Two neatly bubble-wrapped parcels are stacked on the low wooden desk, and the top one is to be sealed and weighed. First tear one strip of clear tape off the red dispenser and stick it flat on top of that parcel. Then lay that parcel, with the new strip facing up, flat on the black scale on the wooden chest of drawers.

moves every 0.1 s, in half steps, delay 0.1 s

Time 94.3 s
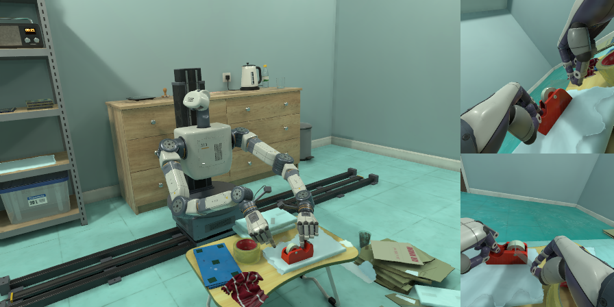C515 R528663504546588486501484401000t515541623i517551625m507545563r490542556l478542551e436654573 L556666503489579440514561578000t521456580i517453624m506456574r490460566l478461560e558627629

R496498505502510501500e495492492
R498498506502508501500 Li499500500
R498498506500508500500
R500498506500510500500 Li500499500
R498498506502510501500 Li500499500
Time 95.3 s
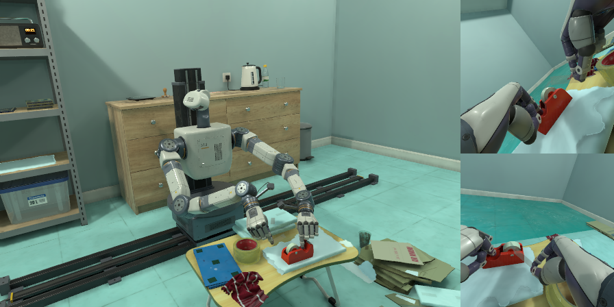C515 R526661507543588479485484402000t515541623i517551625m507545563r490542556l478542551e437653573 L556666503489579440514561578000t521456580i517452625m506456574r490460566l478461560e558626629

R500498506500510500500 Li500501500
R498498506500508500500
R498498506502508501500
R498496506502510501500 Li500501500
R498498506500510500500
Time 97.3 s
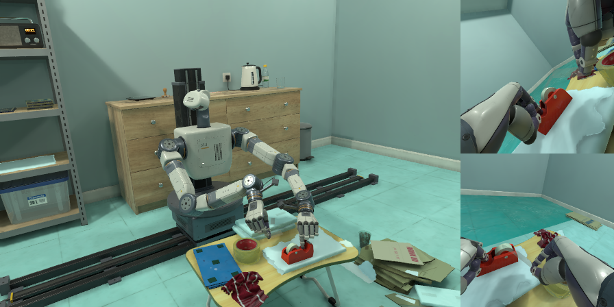C515 R524658512537588470460486409000t515541623i517551625m507545563r490542556l478542551e444652576 L556666503489579440514561578000t521456580i517451625m506456574r490460566l478461560e558627629

R491500518508508501500 Li500504499
R488498519509508499500 Li501505498
R489498517509508499500
R489500517508508501500
R492500516508508501500 Li500503499
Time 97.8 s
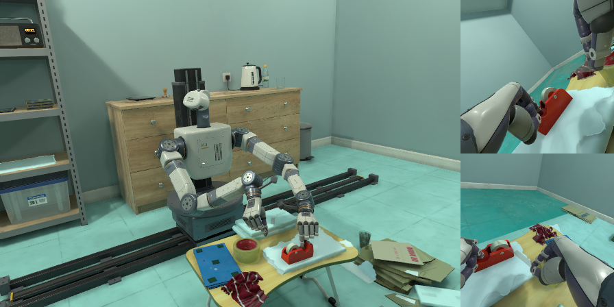C515 R521657517535590474454492411000t516541623i517551625m507545563r490543556l478542551e446653577 L556666503489579440514561578000t521456580i517453624m506456574r490460566l478461560e558627629

R492500514509508499500
R498500510511508498500 Li500502499
R507504505517510496500e515482495
R518506498523514492500e520468486
R524508494528516489500e524460481 L499506502i500503499
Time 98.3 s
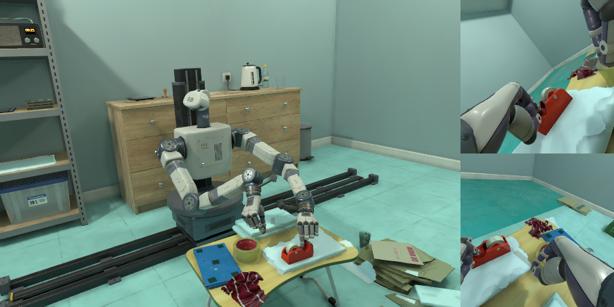C515 R521657520535592480448501415000t516541623i517551625m507545563r490543556l478542551e448652578 L556666503489579440514561578000t521456580i517453624m506456574r490460566l478461560e558626629

R526510493532516489500e526456482 L500490504
R526508495532516489500e525454484 L501474509
R526506495532516489500e525452486 L504460512i500501500
R526506495532516489500e521452489 L508458523i500499500
R526510495533516487500e520450486 L515472540i500498501
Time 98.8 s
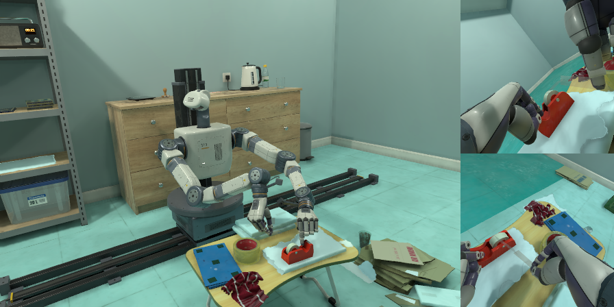C515 R526659519541591497439525425000t516541623i517551625m507545563r490543556l478542551e455641574 L556662504489580441515560578000t521456580i518455624m506456574r490460566l478461560e562622631

R525510497530514488500e517454489 L518482554i499497501
R521512495525512490500e513458488 L518486560
R517516496517508494500e512468492 L515488555i500499500
R513520494510506497500e503480497 L513492546
R510526497e504490500 L507494531
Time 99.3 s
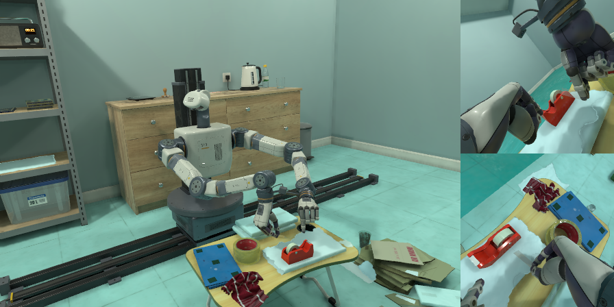C515 R533662519550585514434548443000t516541623i517551625m507545563r490543556l478542551e459630571 L560656517489580441514560578000t521456580i517452624m506456574r490460566l478461560e575614643

R508526497e500496500
R508526497e499496502
R506526496501500498500e500498500
R505522498e501498498
R503512499
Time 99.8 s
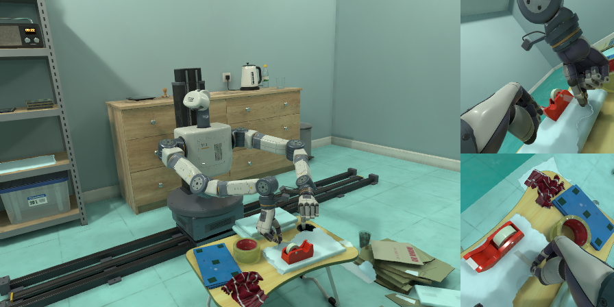C515 R535668518551585515433550445000t516541623i517551625m507545563r490543556l478542551e460628571 L561655520489580441515560578000t521456580i517452624m506456574r490460566l478461560e578613647

hold
hold
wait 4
R500498500
hold
hold
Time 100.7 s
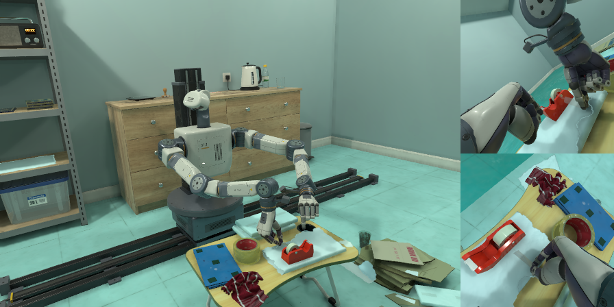C515 R536670518551585515433550445000t516541623i517551625m507545563r490543556l478542551e460628571 L561655520489580441515560578000t521456580i517452624m506456574r490460566l478461560e578613647

hold
Rt501509497i502491496
Rt500503499i500497499
Rt500499500i500501500
Rt500497500i499503500
Rt500495500i499505500
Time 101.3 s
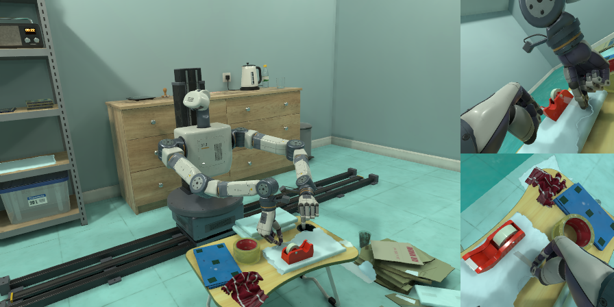C515 R536669518551585515433550445000t515540624i517552625m507545563r490543556l478542551e460628571 L561655520489580441515560578000t521456580i517452624m506456574r490460566l478461560e578613647

Rt500490500i499511499m500498503r500500503l500498504
Rt500492501i499510500m500497505r500499504l500499503
Rt500495501m500499507r500498507l501498506
Ri499504501m500500504r500499504l500499503
Ri499504501m500500503r499501503l500500503
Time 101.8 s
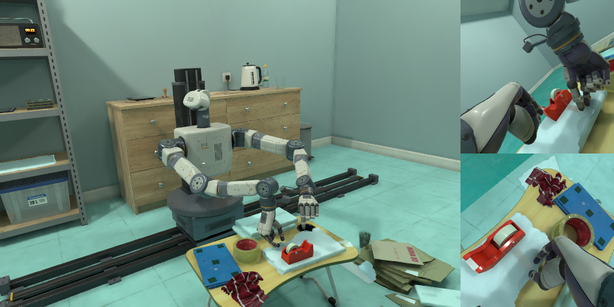C515 R536669518551585515433550445007t515530624i516561624m507542568r490541560l478540554e460628571 L561655520489580441515560578000t521456580i517452624m506456574r490460566l478461560e578613647

R497502501m500500502r500500502l500500502
R495502507i499504502m500500502r500500502
R491500512m500500502
R487500517i499504502m500500502r500499501l501500501e478518491
R487498518i499504501m500500502r500499501e477514487
